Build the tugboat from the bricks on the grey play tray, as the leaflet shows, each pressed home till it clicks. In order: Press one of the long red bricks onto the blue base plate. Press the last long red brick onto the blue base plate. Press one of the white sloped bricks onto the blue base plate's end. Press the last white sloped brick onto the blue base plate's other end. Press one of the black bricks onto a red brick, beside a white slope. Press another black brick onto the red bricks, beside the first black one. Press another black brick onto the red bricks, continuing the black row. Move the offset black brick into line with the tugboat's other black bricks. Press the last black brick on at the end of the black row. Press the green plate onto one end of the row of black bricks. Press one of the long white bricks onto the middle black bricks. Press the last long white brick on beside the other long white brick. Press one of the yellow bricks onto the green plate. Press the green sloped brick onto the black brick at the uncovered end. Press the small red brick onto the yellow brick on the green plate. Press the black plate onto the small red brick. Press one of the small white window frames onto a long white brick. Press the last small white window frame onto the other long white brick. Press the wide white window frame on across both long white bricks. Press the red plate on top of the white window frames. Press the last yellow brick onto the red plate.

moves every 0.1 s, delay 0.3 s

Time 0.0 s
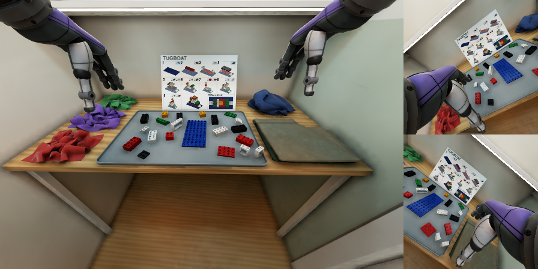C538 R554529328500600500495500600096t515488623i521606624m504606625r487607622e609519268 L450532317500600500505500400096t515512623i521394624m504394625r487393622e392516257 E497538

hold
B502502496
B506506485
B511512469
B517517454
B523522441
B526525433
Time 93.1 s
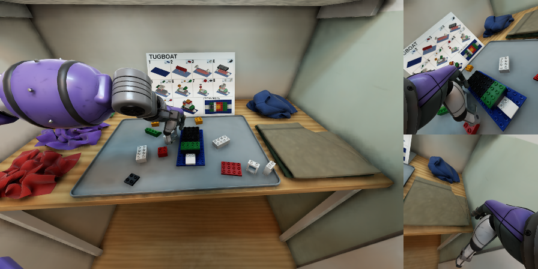C540 R614557287500600500547500588096t515488623i521606624m504606625r487607622e622532196 L480579334501600504469504405026t517482607i517425608m506457574r490460566e398530289 E521539

hold
Lt500501501i500499502m500500501
Lt501505509i500493511m499499512
Lt502514516i502481517m499487534
Lt499524515i504476513m499456547
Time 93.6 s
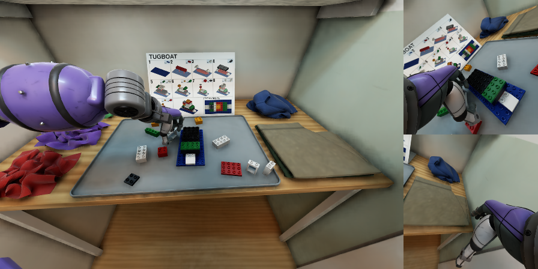C540 R614557287500600500547500588096t515488623i521606624m504606625r487607622e622532196 L478579333501600504465504407025t517481606i517425608m506457574r490460566e396531287 E521539

Lt499525508i507480505m501442537
Lt500517501i504492500m501457515
Lt498507499i503496499m501475501
Lt498503499
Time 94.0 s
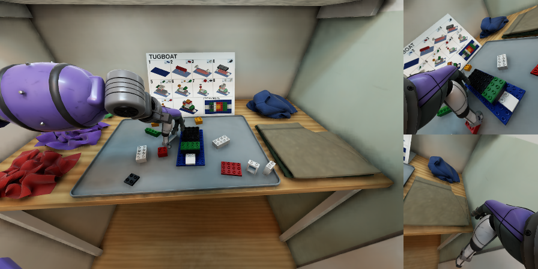C540 R614557287500600500547500588096t515488623i521606624m504606625r487607622e622532196 L478580333501600504465504407056t518495622i518405624m505443610r490460566e396531287 E521539

hold
Lt499494501i501503501m500503500
L496498500500504500500t500487501i500512501m500510500
L491495499500509500500t500484501i500516501m500513500
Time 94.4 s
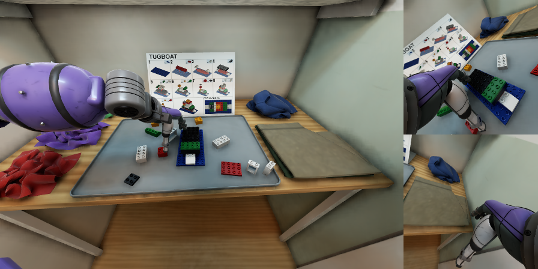C540 R614557287500600500547500588096t515488623i521606624m504606625r487607622e622532196 L478580333501600504465504407096t515512623i523395624m506395625r490460566e396531287 E521539

L482495497499516500500t500487500i500513500m500513500
L474498495498523501500t500487500i500511500m500513500
L468502494499528501500t500487500i500513500m500512500
L467504494499530500500t500488500i500512500m500512500
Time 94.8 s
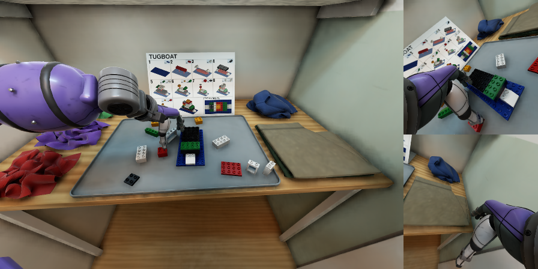C540 R614557287500600500547500588096t515488623i521606624m504606625r487607622e622532196 L476578333501600504457504410076t515498624i523409625m506406625r490460566e394532285 E521539

L465507494499531500500t500499500i500501500m500501500
L466508494499531501500t500492500i500503500m500504500r500500499
L470509495500528501500t500499500i500503500m500503500r500500501
L475510496500524501500t500497500
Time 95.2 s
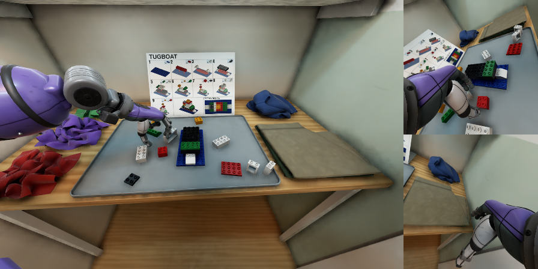C540 R614557287500600500547500588096t515488623i521606624m504606625r487607622e622532196 L465579331501600502429502430049t515485624i524422625m506419625r490460566e385535271 E521539

L481511496499518501500i500501500m500501500r500500501
L487510498500512501500t501489498i500504499m500504499r500500498
L493507499500506501500t500499500i500501500m500502500r500500499
Lt500494500i500504500m500504500r500500499
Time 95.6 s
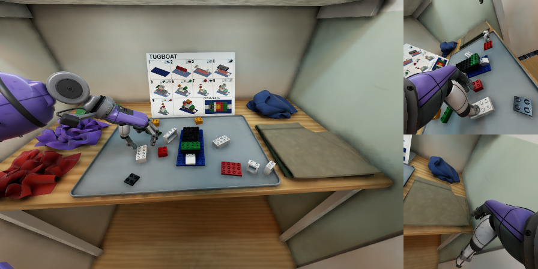C540 R614557287500600500547500588096t515488623i521606624m504606625r487607622e622532196 L451583328501600501406501465042t515481624i524425625m506423625r490460566e382537265 E521539

Lt499505501i500499501m500500501r500500501
hold
Li500498500
L500504500t500502500
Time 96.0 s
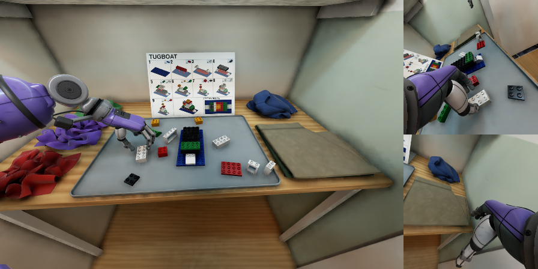C540 R614557287500600500547500588096t515488623i521606624m504606625r487607622e622532196 L449585328500600500404500473033t515476624i524428625m506427625r490460565e381537264 E521539

L499508499
L499512499
L500514500500501500500
L500510500
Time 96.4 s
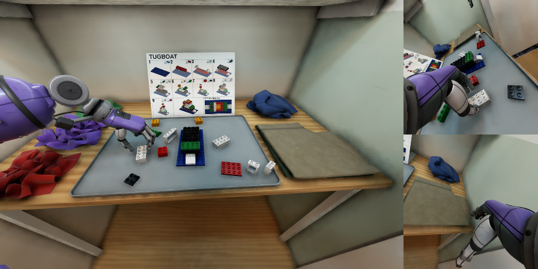C540 R614557287500600500547500588096t515488623i521606624m504606625r487607622e622532196 L449586328500600500404500473039t515480624i524426625m506426625r490460566e381537265 E521539

L500504500
hold
hold
L500501500t500495500i500504500m500505500
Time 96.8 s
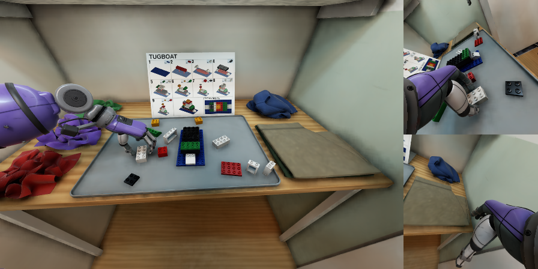C540 R614557287500600500547500588096t515488623i521606624m504606625r487607622e622532196 L448591328500600500404500474039t515480624i524426625m506426625r490460566e382538265 E521539

Li500505500
L500501500t500495500i500505500m500505500
Lt500496500i500505500m500505500
Lt500501500i500505500m500505500
L501499500t501493498i500504499m500504498
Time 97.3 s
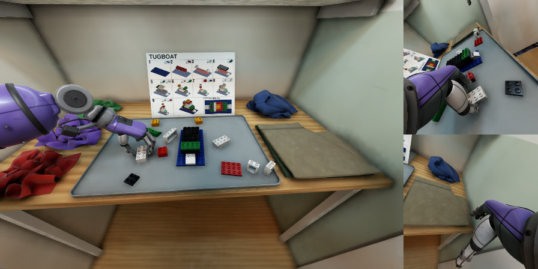C540 R614557287500600500547500588096t515488623i521606624m504606625r487607622e622532196 L448591328500600500404500474032t515477624i524429625m506430625r490460566e382538265 E521539

L502491501t502476493i499510497m500510496r500500497
L507482502t504461484i498516494m500515493
L522474506500503500500t505459482i497519493m499518492r500500497
L539471511500506500500t505460482i497520493m499519492r500500497
L553472516500508500500m499520491
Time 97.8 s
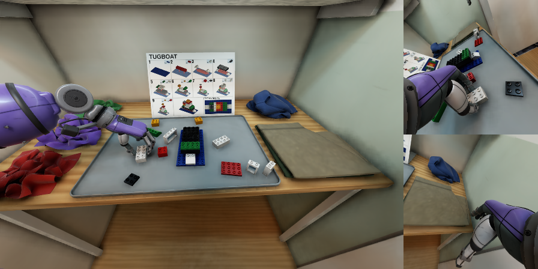C540 R614557287500600500547500588096t515488623i521606624m504606625r487607622e622532196 L449590328500600500403500474027t515475624i524433625m506433625r490460565e382538265 E521539

L559476517500508500500r500500497
L560481517500509500500r500500497
L559486516500509500500
Re501500500 L554493514500508500500r500499497e541477534
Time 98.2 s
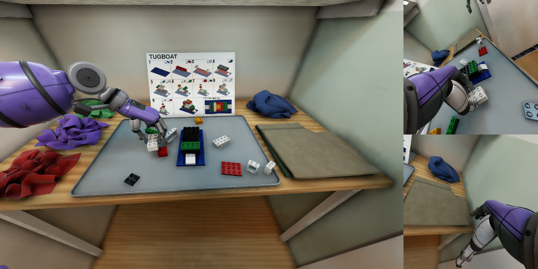C540 R614557287500600500547500588096t515488623i521606624m504606625r487607622e622532196 L463579332500600500402500481025t515473624i524433625m506433625r490460561e388535277 E521539

L545500512500506500500e537478526
L527506509501503499500
L514513504501502499500r500499499
L504508502
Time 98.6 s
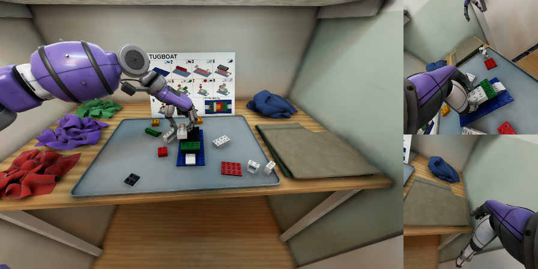C540 R614557287500600500547500588096t515488623i521606624m504606625r487607622e622532196 L487573338499600499400499493025t515473624i524433625m507433625r490459558e405529295 E521539

L501504500
hold
hold
L500504500499499500500
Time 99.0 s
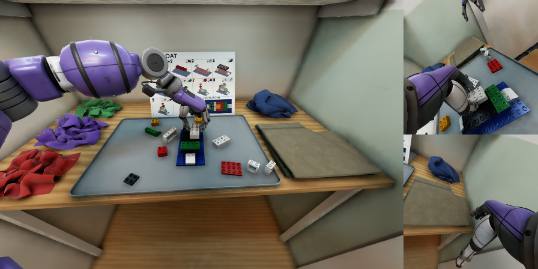C540 R614556287500600500547500588096t515488623i521606624m504606625r487607622e622533196 L495576341500600500400500497025t515473624i524433625m507433625r490458556e412527300 E521539

L500507500498499500500
L500508500
L500506500
hold
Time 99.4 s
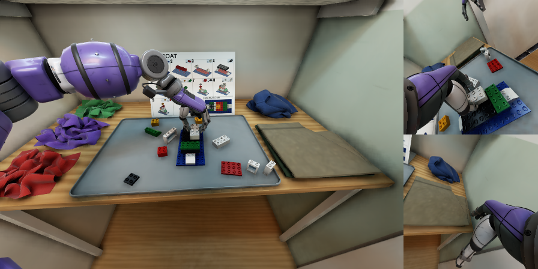C540 R614556287500600500547500588096t515488623i521606624m504606625r487607622e622533197 L495577341500600499400500496025t515473624i524433625m507433625r490458556e412527300 E521539

L500502498
hold
hold
hold
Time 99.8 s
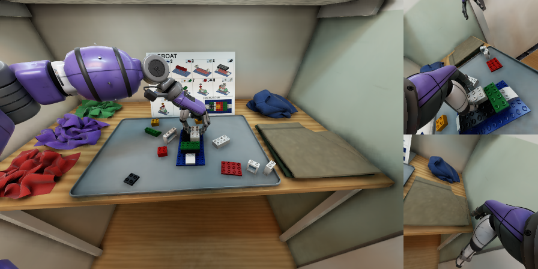C540 R614556287500600500547500588096t515488623i521606624m504606625r487607622e622533197 L495579341500600498400500496025t515473624i524433625m507433625r490458556e412528300 E521539

L500506500
L500511500
L500517500
L499521500
L499519500499500500500
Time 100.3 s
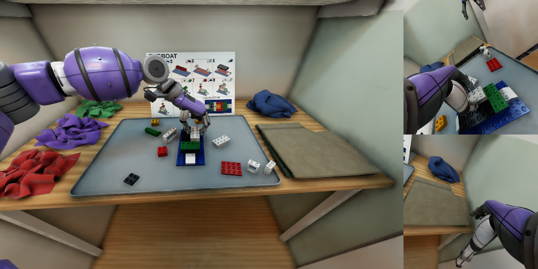C540 R614556287500600500547500588096t515488623i521606624m504606625r487607622e622533197 L495579340500600499400500496025t515473624i524433625m507433625r490458556e412528300 E521539

hold
hold
hold
L499508500t502478493i499510497m499509497
